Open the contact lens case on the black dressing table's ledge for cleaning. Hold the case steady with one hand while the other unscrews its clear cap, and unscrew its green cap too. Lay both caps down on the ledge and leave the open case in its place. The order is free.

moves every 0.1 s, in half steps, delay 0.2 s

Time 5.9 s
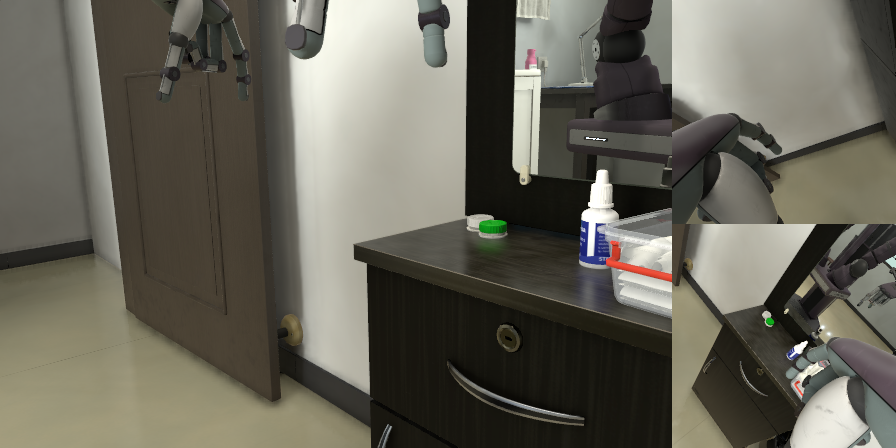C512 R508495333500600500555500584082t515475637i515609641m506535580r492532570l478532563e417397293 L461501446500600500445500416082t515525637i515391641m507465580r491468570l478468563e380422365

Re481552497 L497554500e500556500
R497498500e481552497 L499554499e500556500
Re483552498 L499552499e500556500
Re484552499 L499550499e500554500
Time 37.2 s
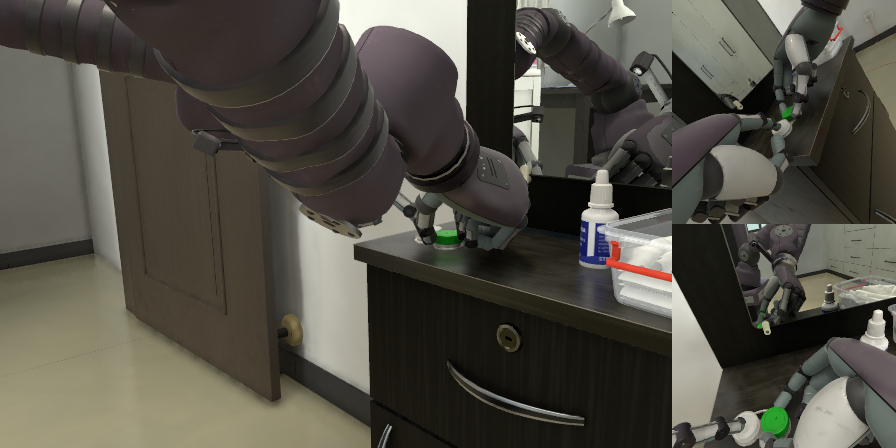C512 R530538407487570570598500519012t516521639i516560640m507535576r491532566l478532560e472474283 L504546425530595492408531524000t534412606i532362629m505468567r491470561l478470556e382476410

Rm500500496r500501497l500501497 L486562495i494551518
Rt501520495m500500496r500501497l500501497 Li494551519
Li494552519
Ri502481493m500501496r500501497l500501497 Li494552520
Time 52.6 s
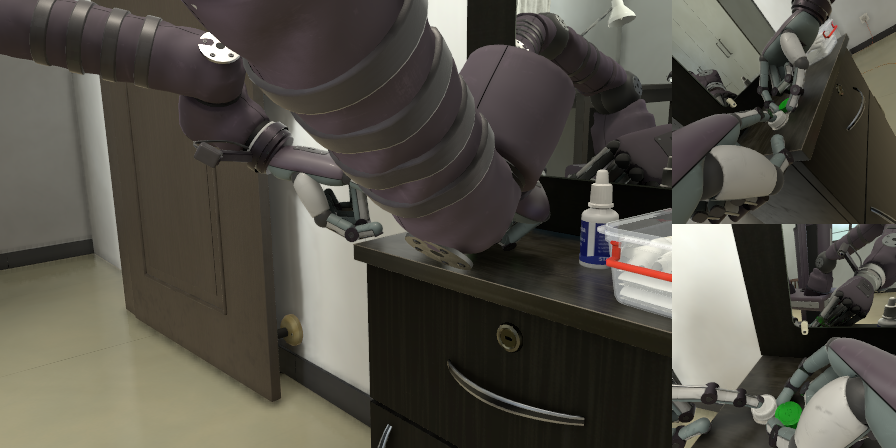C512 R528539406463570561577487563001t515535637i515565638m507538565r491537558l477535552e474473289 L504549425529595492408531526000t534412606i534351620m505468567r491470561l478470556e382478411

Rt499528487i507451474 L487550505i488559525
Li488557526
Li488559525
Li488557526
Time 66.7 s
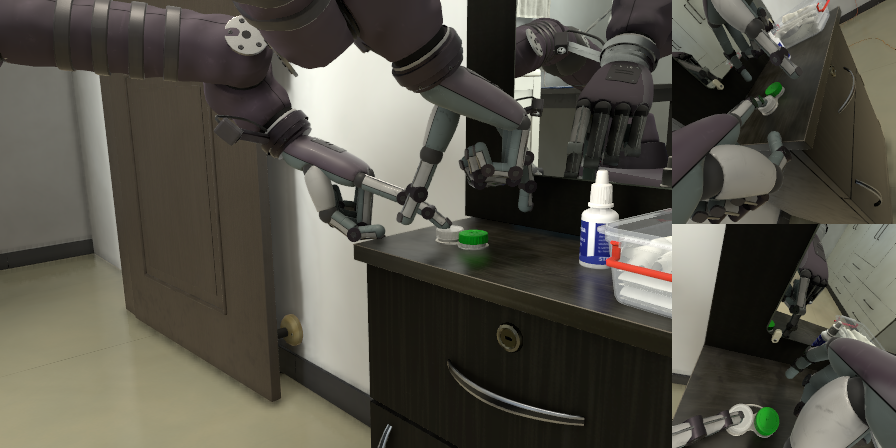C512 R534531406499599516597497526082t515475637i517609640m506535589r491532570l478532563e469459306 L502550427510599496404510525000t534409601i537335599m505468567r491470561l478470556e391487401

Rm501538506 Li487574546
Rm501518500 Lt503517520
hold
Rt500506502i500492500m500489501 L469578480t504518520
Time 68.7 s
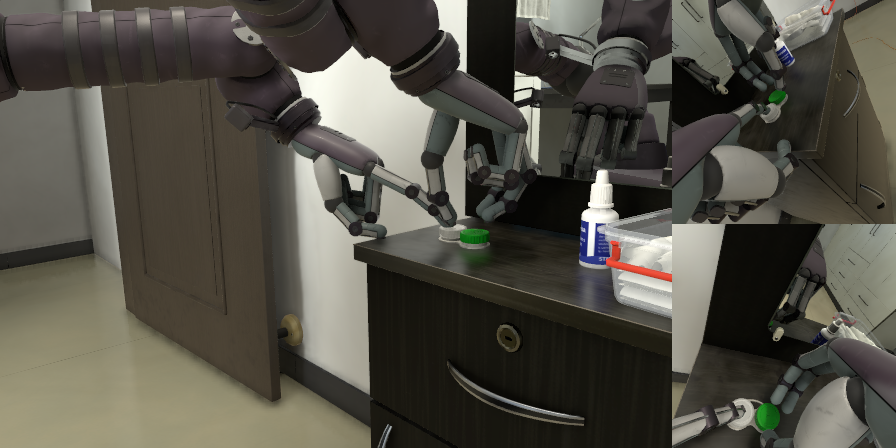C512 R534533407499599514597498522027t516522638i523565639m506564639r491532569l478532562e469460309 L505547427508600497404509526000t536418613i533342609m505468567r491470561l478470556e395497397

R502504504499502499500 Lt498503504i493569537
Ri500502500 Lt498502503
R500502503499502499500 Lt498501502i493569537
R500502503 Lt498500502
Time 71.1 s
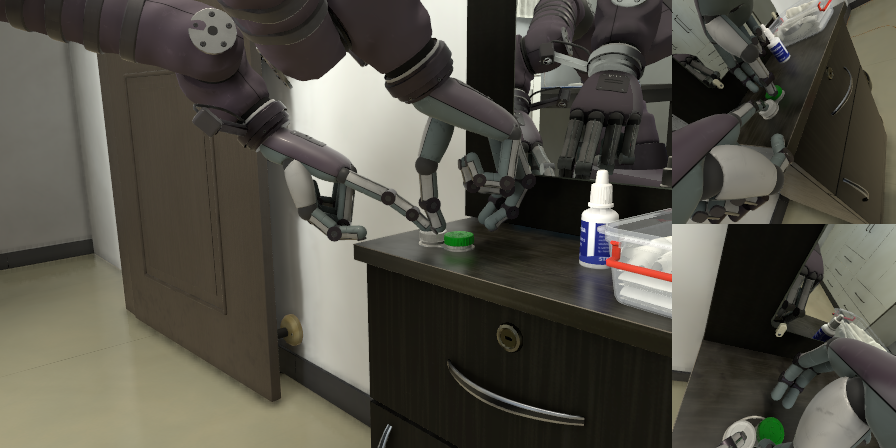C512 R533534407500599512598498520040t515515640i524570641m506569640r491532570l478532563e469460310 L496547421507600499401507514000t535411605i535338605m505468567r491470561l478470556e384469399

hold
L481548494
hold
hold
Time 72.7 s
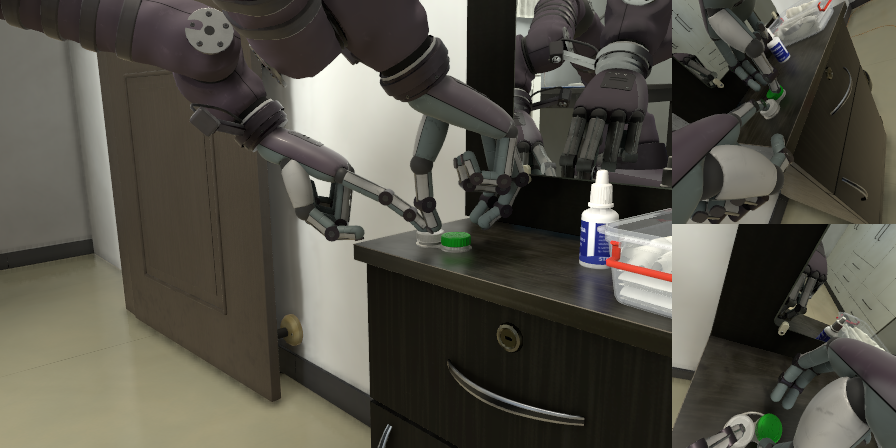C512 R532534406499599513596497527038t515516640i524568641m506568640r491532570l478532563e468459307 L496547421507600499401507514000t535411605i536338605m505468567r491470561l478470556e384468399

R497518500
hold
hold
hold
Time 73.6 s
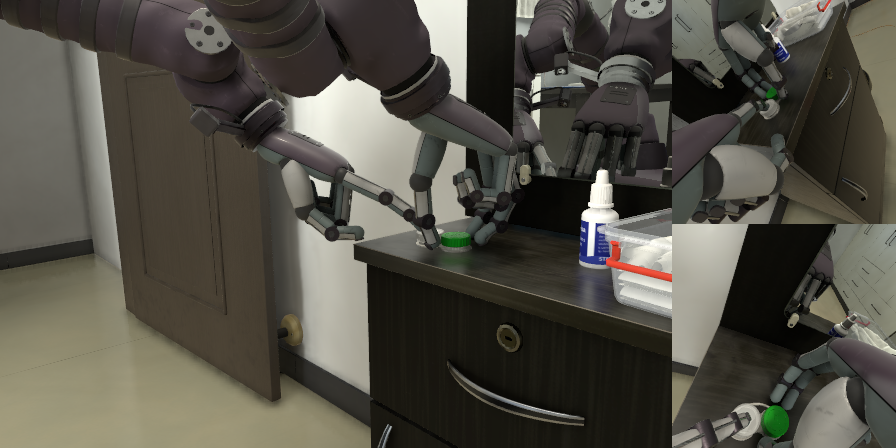C512 R531538405499599512595497531030t515519640i524564641m506565640r491532570l478532563e469460306 L496547421507600499401507514000t535411605i535338605m505468567r491470561l478470556e384468399

Rt501511497i499494498m500495498r500500499l500500499
Rt502525493i498488496m500489495r500500496l500500497
Rt504537487i497482493m499483492
Rt505544481i497479491m499480490r500500496l500501497
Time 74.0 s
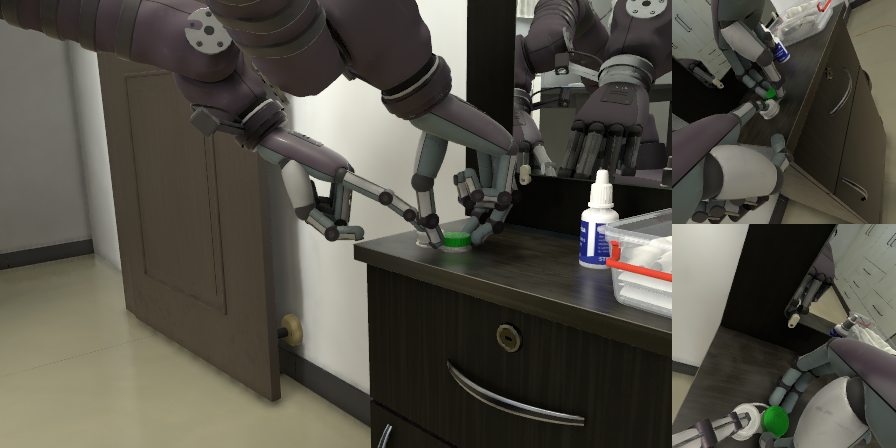C512 R531538405498599512595497532024t515522639i523561640m506562640r491532570l478532562e469460306 L496547421507600499401507514000t535411605i535338605m505468567r491470561l478470556e384468399

Rr500501496l500501497
Rt505544481i497478490m500479490l500501497
Rr500501497l500501497
Ri496478491r500501497l500501497
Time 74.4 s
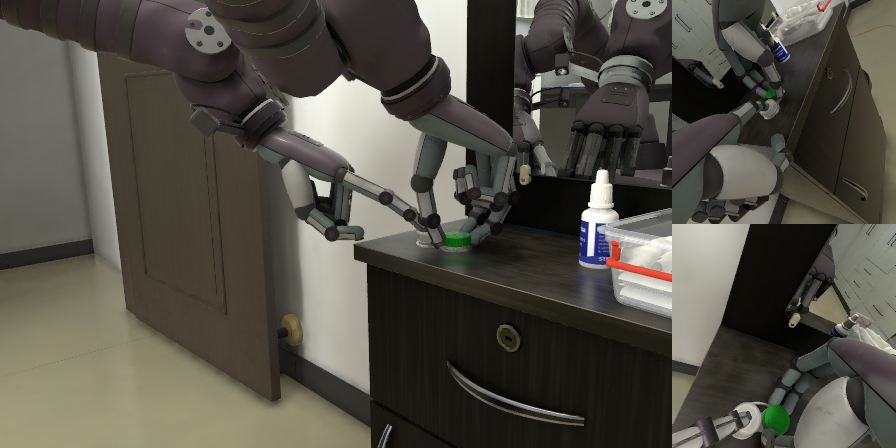C512 R531538405498599512595498532021t515524639i524559640m506560639r491533563l478533558e469460306 L496547421507600499401507514000t535411605i535338605m505468567r491470561l478470556e384468399

hold
Rr500501497l500501497
hold
Ri495478490r500501498
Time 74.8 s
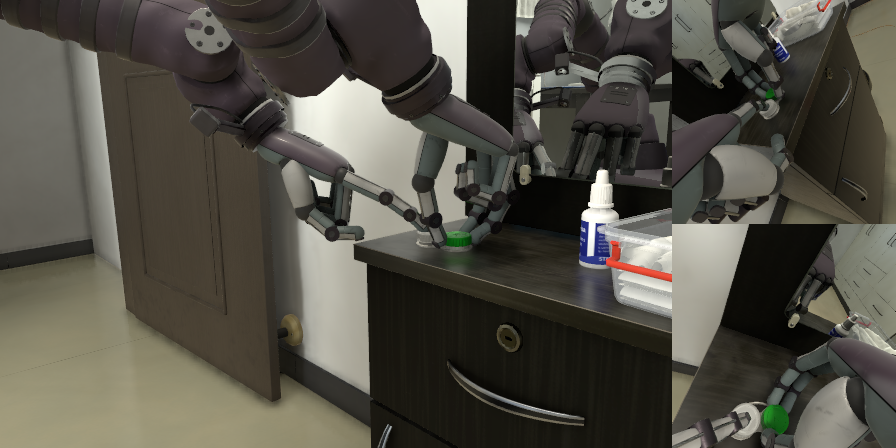C512 R531538405498599512595497532021t515524639i525559640m508561639r491534561l478534555e469460306 L496547421507600499401507514000t535411605i535338605m505468567r491470561l478470556e384468399

Rr500502498l499501499
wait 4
R497498500500498500500
R497498500500494500500
R497498500500492500500 L483548495
R497498500500492500500 Li491571541
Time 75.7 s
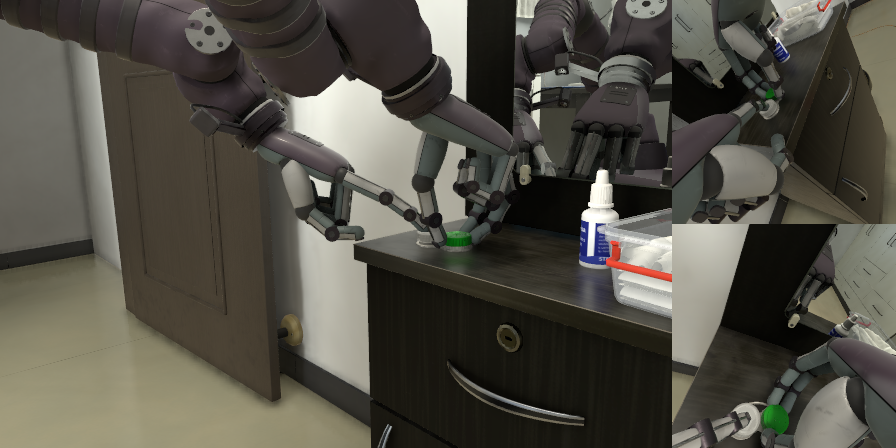C512 R531538405498599512595497532021t515524639i525559640m508561639r491536557l477535552e469460306 L496547421507600499401507514000t535411605i535338605m505468567r491470561l478470556e384468399

R497498500500492500500
R496498499500490500500e504506490 L484548497
R496498499500490500500
R496500499500490500500
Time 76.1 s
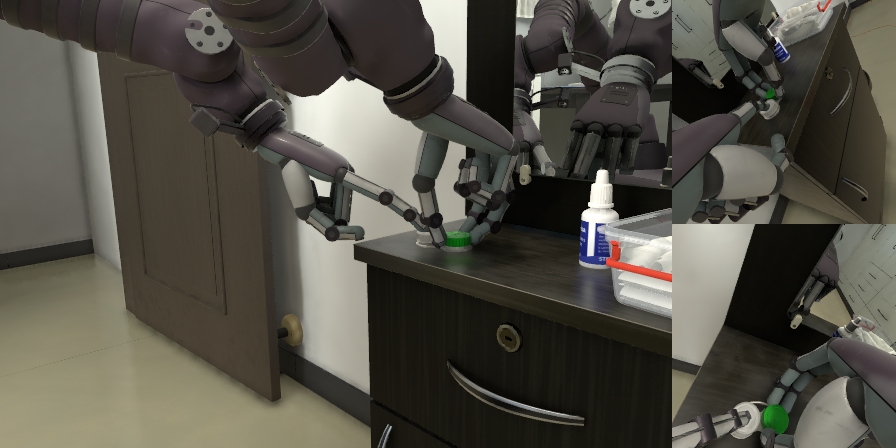C512 R531538405498599512593497536021t516525639i525560640m508561639r491536557l477535552e469460305 L496547421507600499401507514000t535411605i536338605m505468567r491470561l478470556e384468399

R496500499500490500500
R496498499500490500500 L486548495507502531500
R494498500500490503500
R494498500500490503500 Li489571541
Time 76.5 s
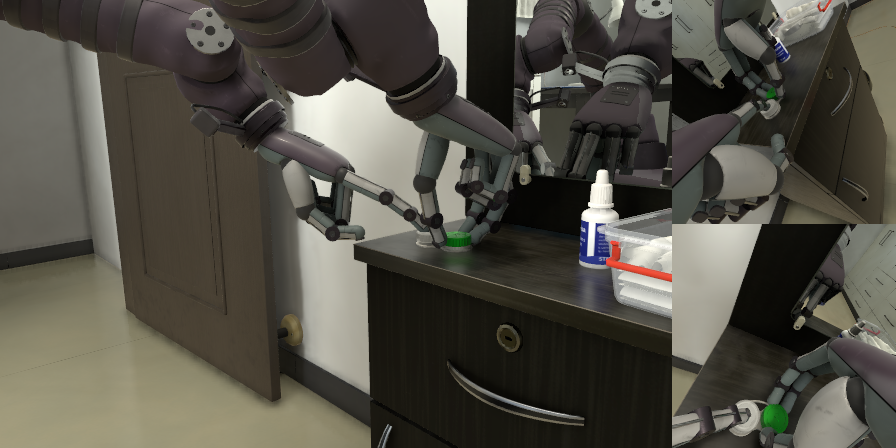C512 R531538405498599512591497541021t517525639i525560640m508561639r491536557l477535552e469461304 L496547421507600499401507514000t535411605i537338605m505468567r491470561l478470556e384469399

R494500500499490501500
R493500499500490500500i495476489 L486548495i488571540
R493500499500490500500
R493500499500490500500
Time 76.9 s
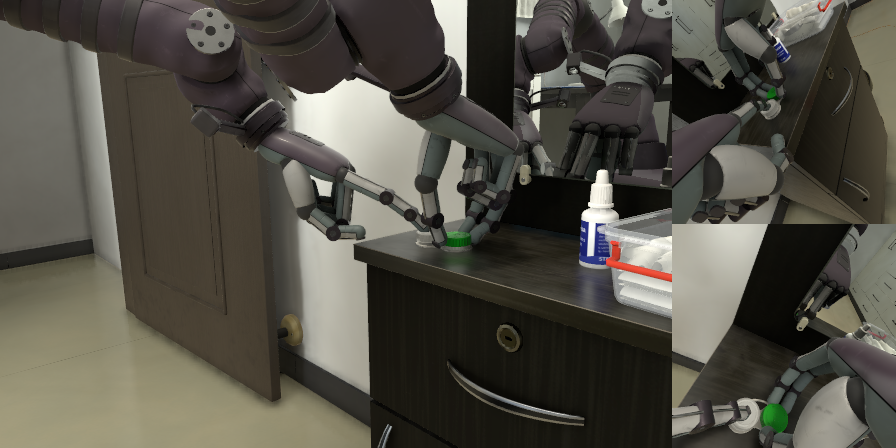C512 R531538405496599512589498545021t518525639i525561640m508561639r491536557l477535552e469461303 L496547421507600499401507515000t535411605i537339606m505468567r491470561l478470556e384469399

R492500500499490501500 L484550497
R492500500499490501500 Li488570539
R492500500500490503500 L484550497
R492500500500490503500t498542481i495474488m498479490
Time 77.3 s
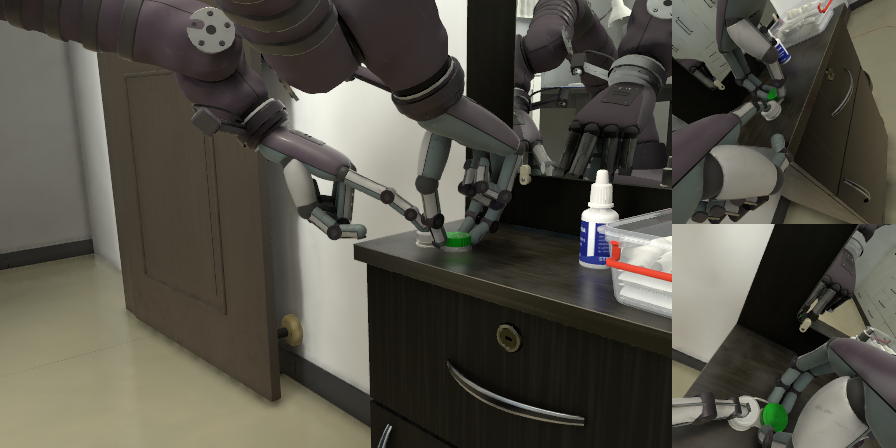C512 R531538405496599512587497549021t520526639i525561640m508561639r491536557l477535552e469461303 L497547421508600499401508515000t535411605i537340607m505468567r491470561l478470556e384469399

Li488570539
hold
R494498500500496500500
Rt496541482 Li488570539
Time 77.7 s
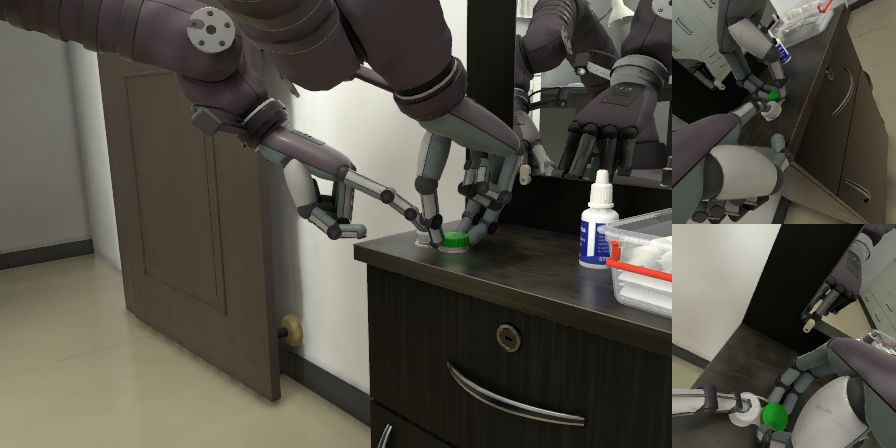C512 R530538405495599511585498553020t521526639i525561640m506560639r491536557l477535552e470461302 L497547421508600499401508515000t535411605i536340607m505468567r491470561l478470556e384469400

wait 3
Rt495541482m499480491 L484550497i487570539
hold
R494498500500496500500
R496498499500494500500t495540482 L486550498
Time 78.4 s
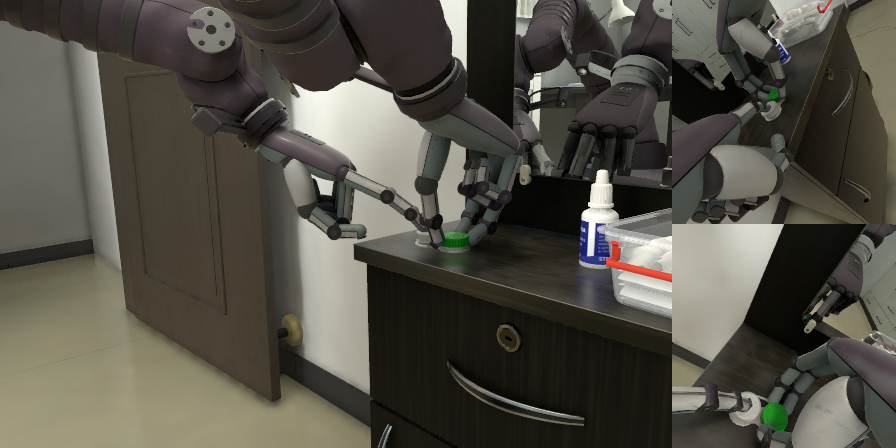C512 R530538405496599511584498554020t521526639i525561640m506560639r491536557l477535552e469461302 L497547421508600500401508515000t535411605i536340607m505468567r491470561l478470556e384469400

R496498499500492500500
R494498497501490499500
R494500497501490499500t494540482m501479490 L486550498
R494500497501490499500
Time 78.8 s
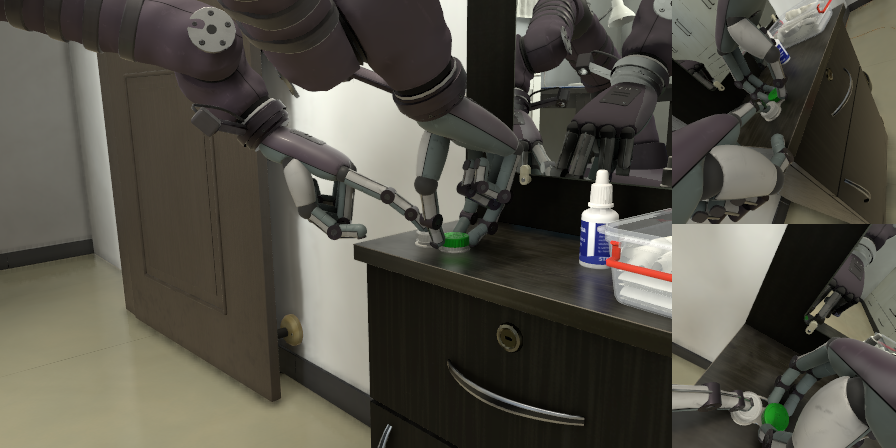C512 R530538405496599511583497556019t520527639i525561640m504560639r491536557l477535552e469461302 L497547421508600500402508516000t535411605i535340607m505468567r491470561l478470556e384469400

R494500497 L486550501i488570538
Rt493539482
L484552499
hold
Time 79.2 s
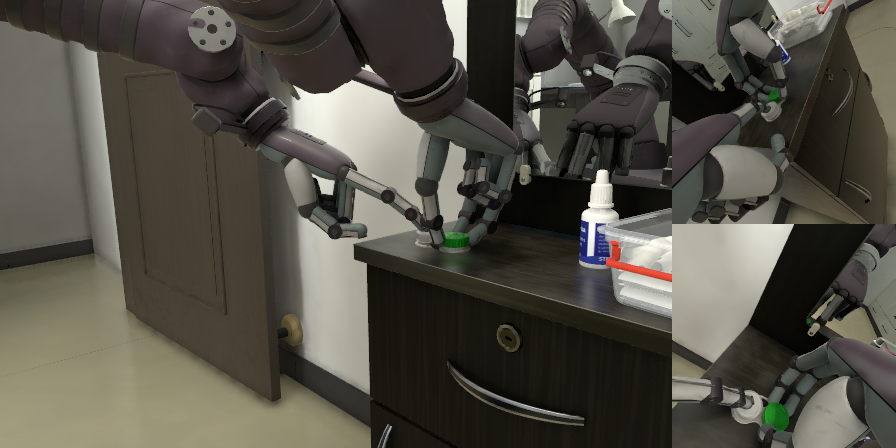C512 R530538405497599512581496558019t520527639i525561640m504560639r491536557l477535552e469461301 L497547421508600500402508516000t535411605i535341608m505468567r491470561l478470556e384469400

Rt492539482
hold
R494498497499496501500
R494498497500494500500 L486552498i486569537
R494500497500490500500t492539483
R491500498500490500500
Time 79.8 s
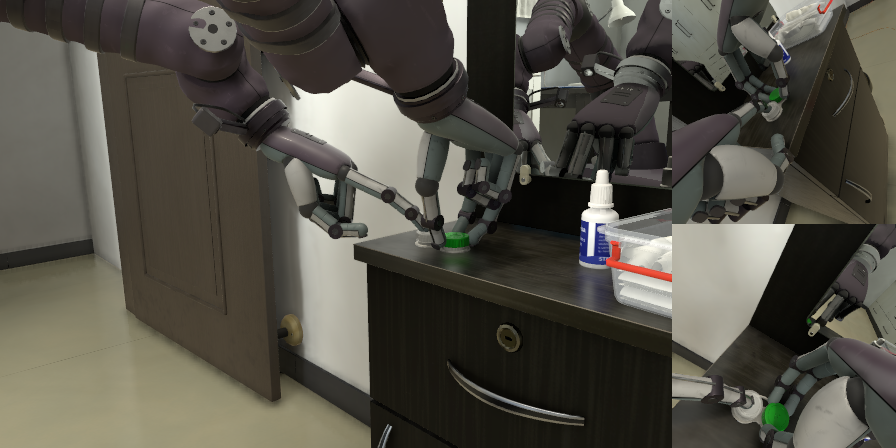C512 R530538404496599512581496559019t519527639i525561641m504561639r491536557l477535552e469461301 L497547422508600499402508516000t535411605i536341608m505468567r491470561l478470556e384470400

R491500498500488500500 L486552498
R491500498500488500500 Li486568537
R490500499t494538483i494472487
R490500499501492501500
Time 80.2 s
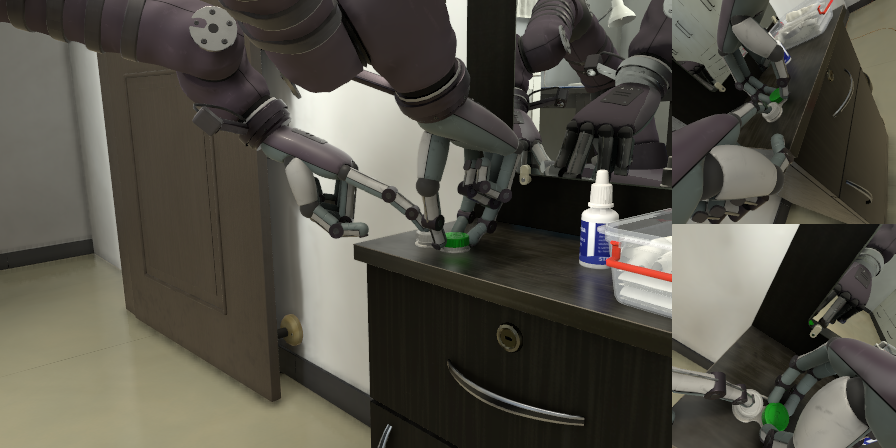C512 R530538404497599512578495562019t515528639i525562641m503561640r491536557l477535552e469461300 L497547422508600499402508516000t535411605i536342609m505468567r491470561l478470556e384470400

hold
R492500500t498537484i496470486m502477489 L487552499i486568537
hold
hold
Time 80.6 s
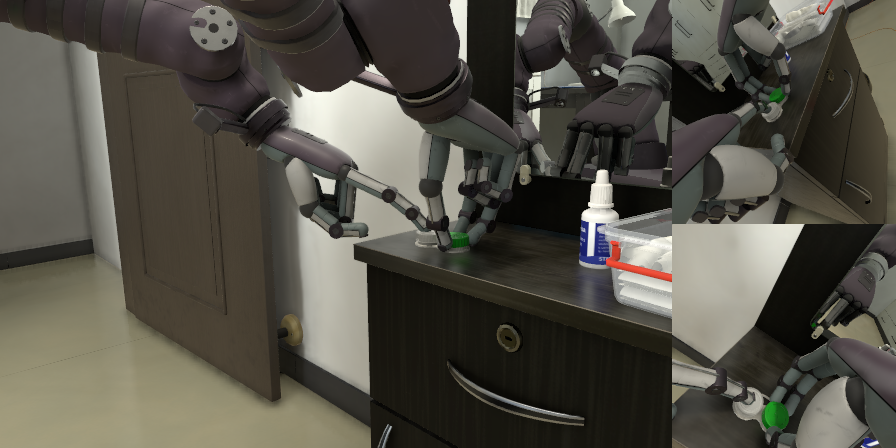C512 R530538404496599513577494564020t512528638i523564641m503561640r491536557l477535552e469462299 L497547421508600499402508516000t535411605i536342609m505468567r491470561l478470556e384470400

R490500502500500500500t498530488i497475489m501481491 L484552497
R493498505500504500500t503511497i499490497m500495498 L483552495i487567537
R502496504500508500500t508484506i502519508m499510504 L478552491i491568537
R506498503500512500500t507481505i502524508m499511503 L473550489
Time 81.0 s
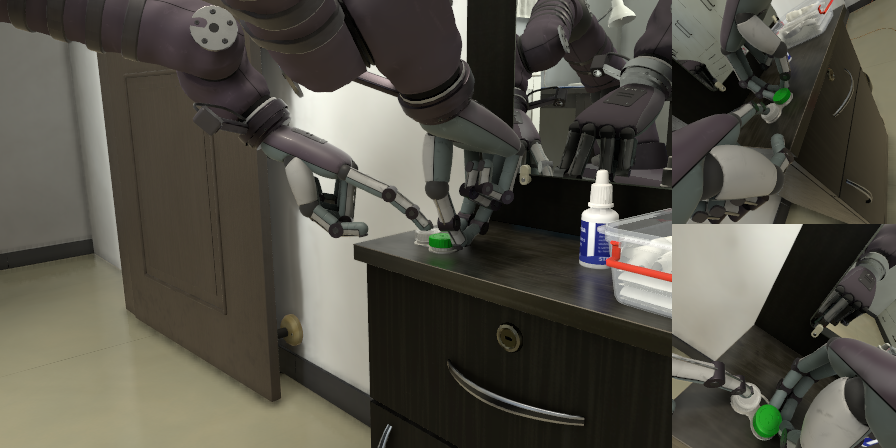C512 R529538404496599513576495564000t504543633i520545634m506552636r491536557l477535552e469462299 L497547422508600499402508516000t535411605i530341608m505468567r491470561l478470556e385470400

R507498504500514500500t503478503i501519503m499513502r500499502l500499502 L471550487
R504498504500516500500t503483501i501508500m500508501r500498506l501498505 L473550489i498569539
R503496506500514500500t504486502i501502500r500496508l501497507 Li498569539
R502498504500512500500t504491502m501501501r500497508l501498507 Li498573540
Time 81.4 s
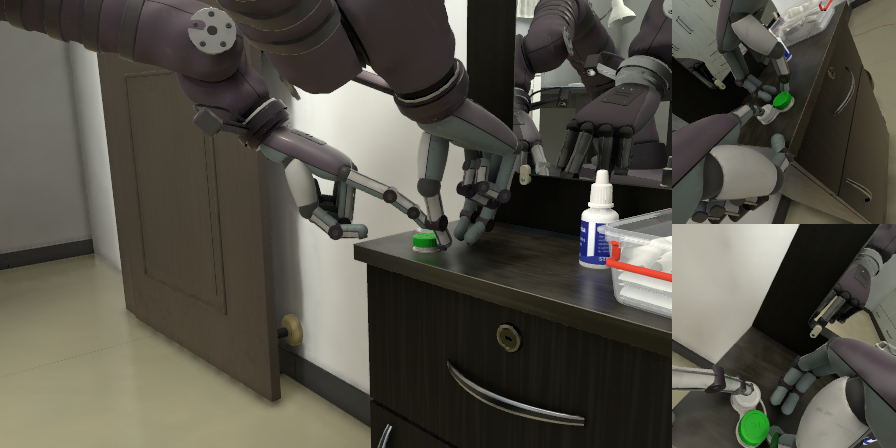C512 R530538405497599513580495559030t512522638i522569641m505566640r491536558l477535553e469461301 L497547421507600500401507514000t535411605i524339606m505468567r491470561l478470556e384468399

Rt505494501i501498500m501500500r500498506 Li500569539
Rr500500504l500499503
Rt504500500 Li502569539
R499498501t504502500r500500502
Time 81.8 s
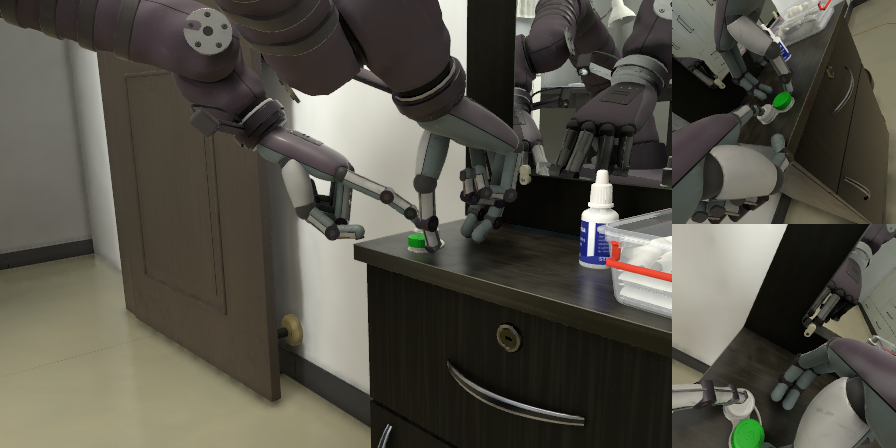C512 R531538405497599513584495554042t514511640i523568641m506568641r491532567l478532561e469461302 L496547421507600501401507514000t535411605i525339606m505468567r491470561l478470556e384468399

Rt504503500r500500501 Li502569539
Rt504505500 Li500569539
Rt504506500 Li500569539
Rt504506500 Li500569539
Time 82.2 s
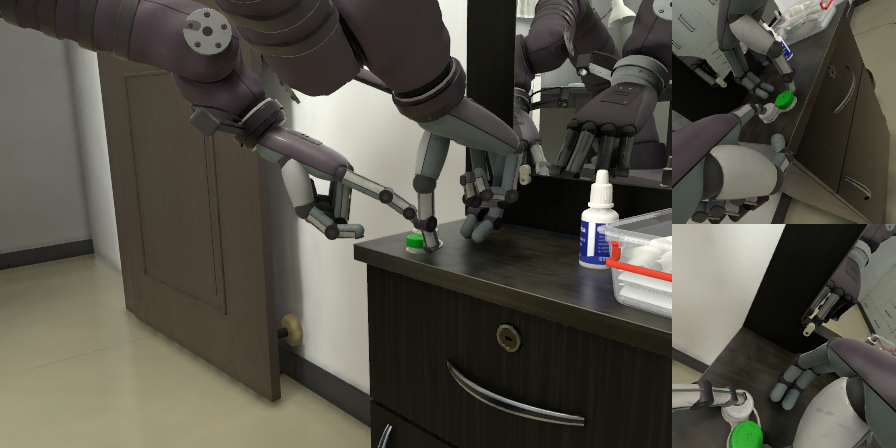C512 R531538405497599513584495554043t514510640i524568641m506568640r491532570l478531562e469461302 L496547422507600500401507513000t535411605i529339607m505468567r491470561l478470556e384468399

Rt505507500 Li500569539
R497496503500502500500t505507500 Li500569539
R496490504500506500500t505507500e501500501 Li500569539
R495482506500514500500t505508500
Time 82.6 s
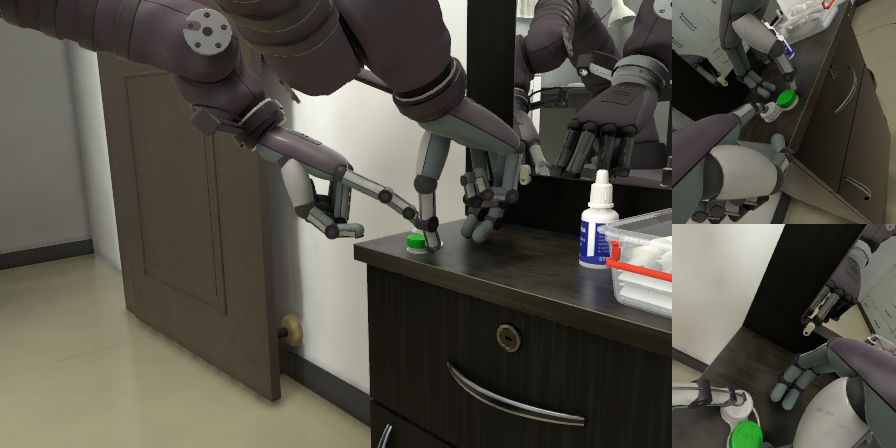C512 R531538405497599513584495554041t514512640i524568641m506568640r491532570l478531562e469460302 L496547422507600500401507512000t535411605i533339607m505468567r491470561l478470556e384468399

R490474505500522500500t505508499
R485470505500528500500t506508499
R478472507500530500500
R474480508500532503500 Li498569539
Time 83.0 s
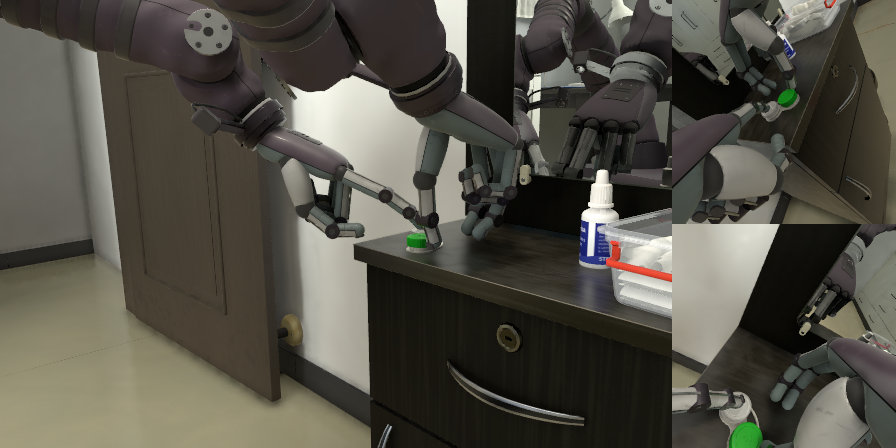C512 R531536405498599513588495547036t513517640i524568641m506568640r491532570l478531562e468459303 L496547422507600499401507511000t535411605i535339607m505468567r491470561l478470556e384468399

R473488503499532501500t502499500
R475496501500532503500t497496500 Li493568539
R474504498499532501500t496495500 Li492568539
R476510500499530501500 Li489568539
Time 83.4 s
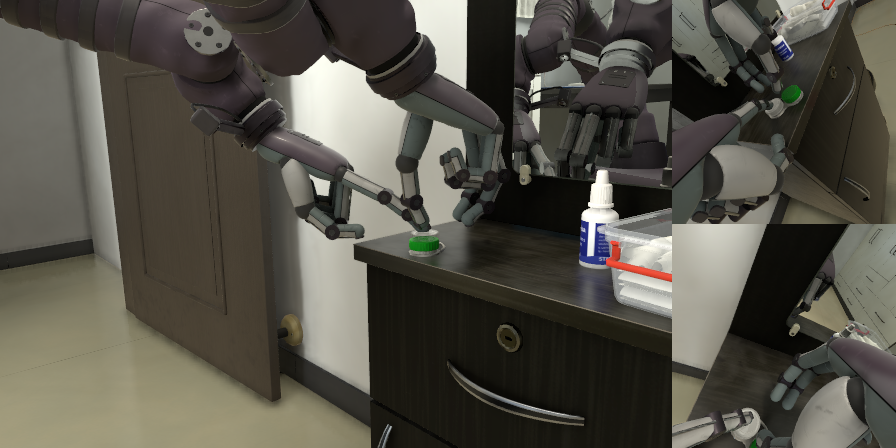C512 R527533406499599513594496534032t519521639i524568641m506568640r491532570l478531562e466456305 L496547421507600499401507512000t535411605i542340606m505468567r491470561l478470556e384468399

R480518501499522501500
R485520502 Li487567539
R489522501500506500500e509512502 Li485567539
R493520499 Li486567539
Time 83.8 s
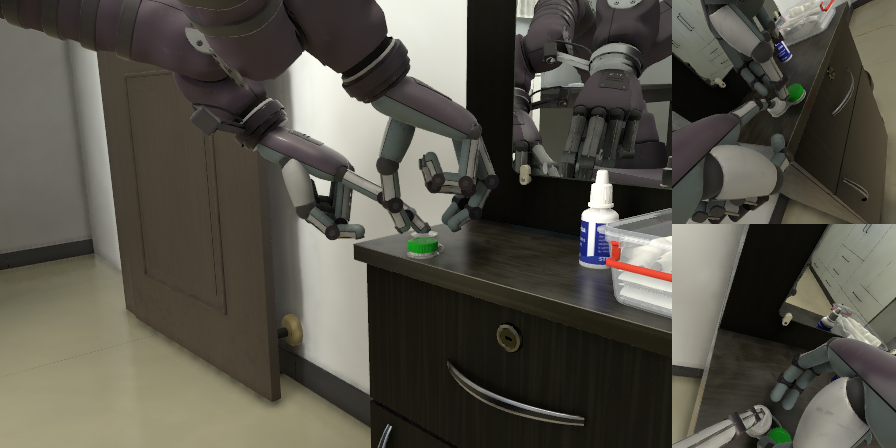C512 R523534406501599513599497517037t515516639i524568641m506568640r491532570l478531562e466455308 L496547421507600499401507513000t535411605i545341606m505468567r491470561l478470556e384468399

Li484567539
hold
Li484567539
Rt500502500i500498499m500499500 Li484567539
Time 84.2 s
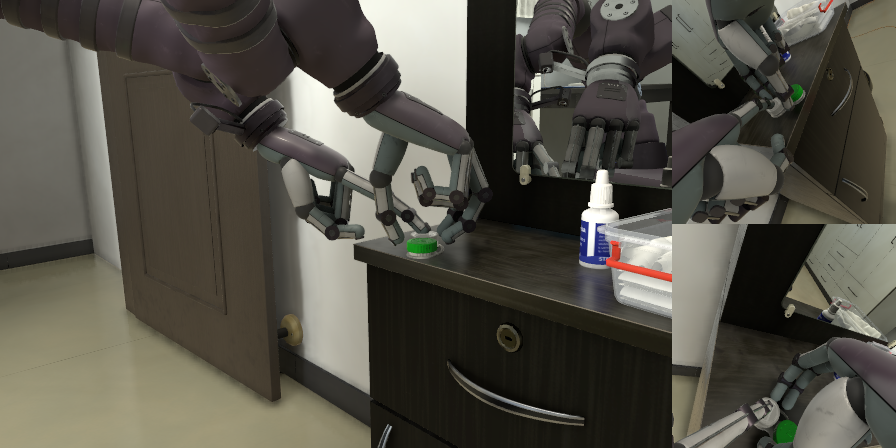C512 R522537406501599513599497515037t515516639i524568641m506568640r491532570l478531562e467456308 L496547421507600499401507514000t535411605i544341606m505468567r491470561l478470556e384468399

Rt500513498i499492498m500494498r500500498l500501499
Rt502528494i498485496m500487495r500500496l500501497 Li485567539
Rt503537487i497479493m500482492 Li485567539
Rt499491502i500498500m500503502r500500499l500499500 Li484567539
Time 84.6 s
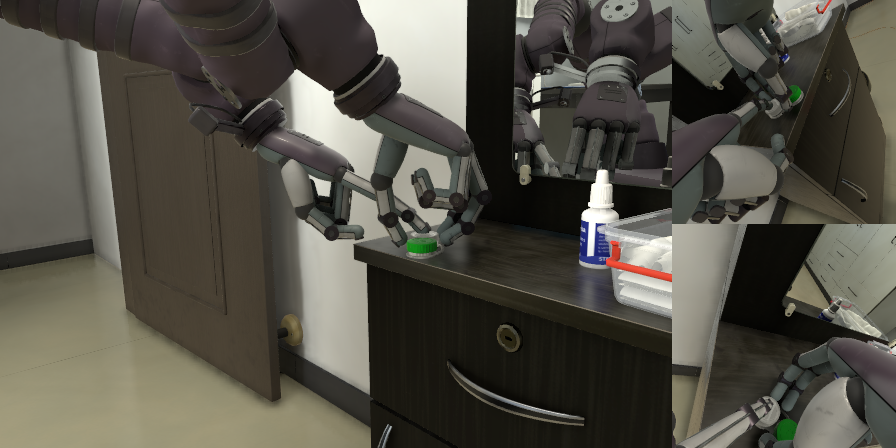C512 R523537406501599513599497515021t516528637i524567640m506561638r491532568l478532561e467456308 L496547420507600499401507515000t535411605i541340606m505468567r491470561l478470556e384468399

R503502500500496500500t499483504i500498501r500500504l500499503 Li484567539
R507506498499492501500t499478505i500498501m500512506r500500504 Li484567539
R511506499499488501500t499485502m500504501 Li484567539
R516502501500484500500t500499500
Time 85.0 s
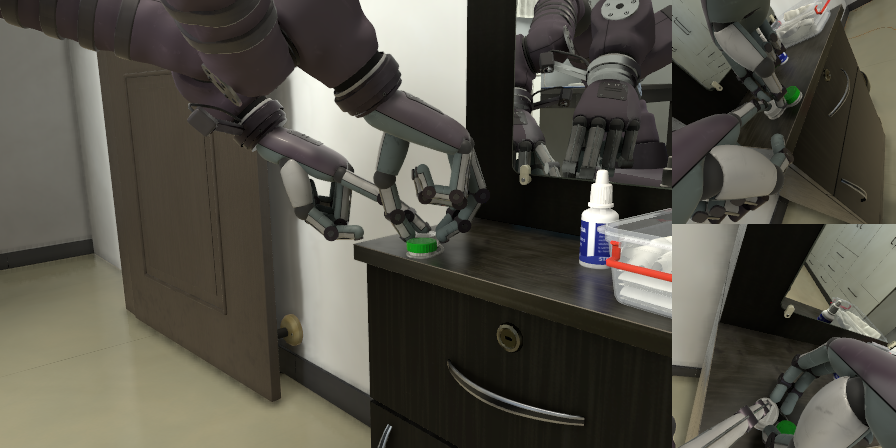C512 R523537405501599513599497516028t515522639i524567641m506563640r491532569l478531562e467456308 L496547420507600499401507516000t535411605i538340606m505468567r491470561l478470556e384468399

R517500502500482500500t500504499 Li485567539
R519498503500482500500i500498499m500499500
R519498503500482500500t499504499i500500499
R520498505500482500500t499504500i500501500
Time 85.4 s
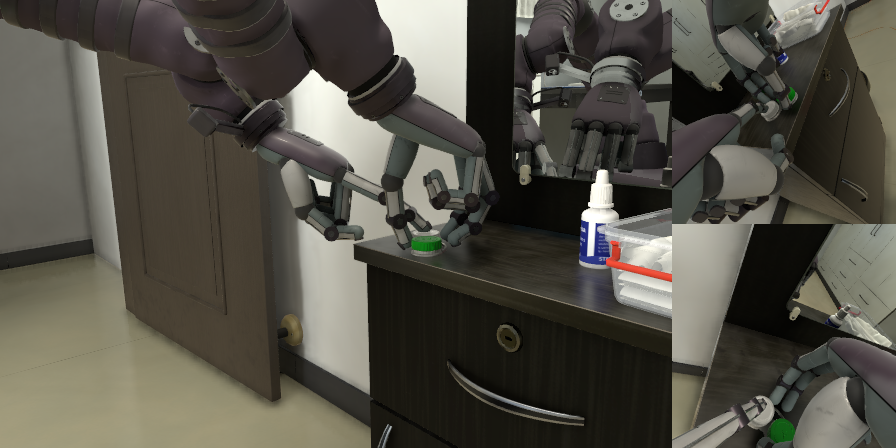C512 R525538406500599512597497524033t516517640i523564641m506565640r491532570l478531563e467457307 L496547420507600500401507516000t535411605i532339606m505468567r491470561l478470556e384468399

R519498506501484499500
R516498506500486500500
R513498506500488500500t499504499
R510498507500490500500t498502499i500503500m500503500 Li496568540
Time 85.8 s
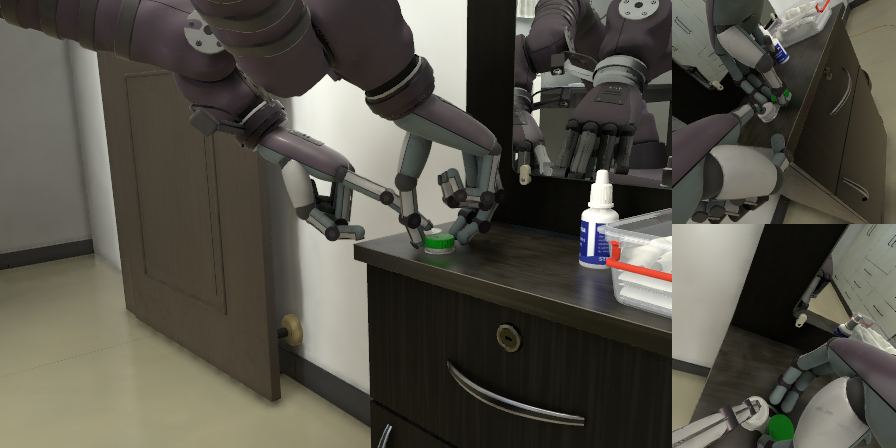C512 R528538407498599513594497533032t516518640i524564641m506564640r491532570l478531563e468459306 L496547421507600500401507515000t535411605i527338606m505468567r491470561l478470556e384468399

hold
Rt499499500i500502500 Li499569540
Li498569540
Li500570540
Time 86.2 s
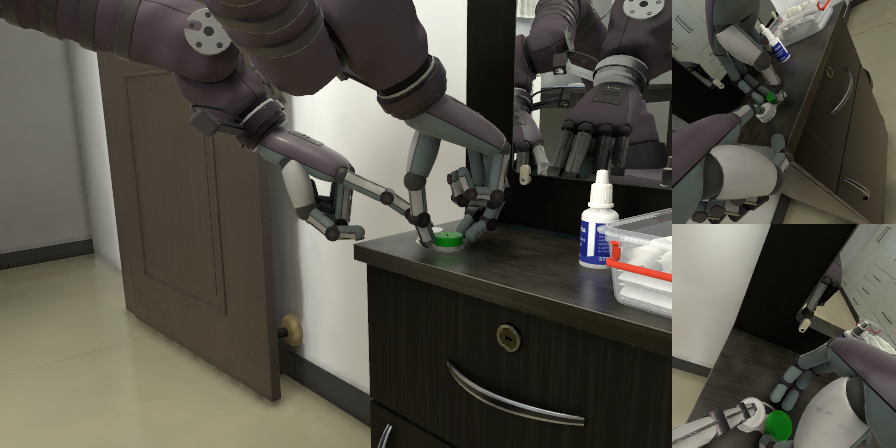C512 R529538408498599512592497538034t514518639i524567641m506567640r491532570l478531563e469460306 L496547421507600500401507514000t535411605i527338605m505468567r491470561l478470556e384468399

Li499569540
Li500570540
Rt501500500 Li499569540
Li499569540
Li499570540
Li500569540
R499498499500506500500 Li500570540
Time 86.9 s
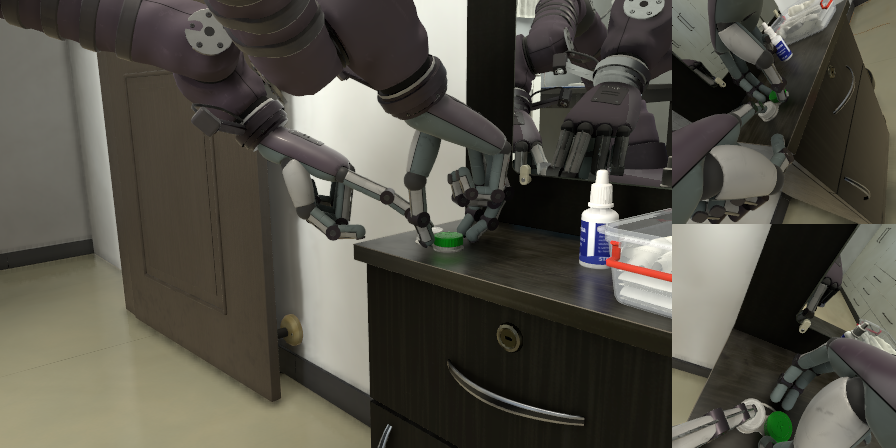C512 R529538408498599512592497538035t515517640i524567641m506567640r491532570l478531563e469460306 L496547421507600500401507513000t535411605i531338605m505468567r491470561l478470556e384468399

R497498497500514500500
R498498496500526500500t500501500 Li497569540
R497500494500536500500t500502500e499500516 Li495569540
R497500494499538499500 Li493570540
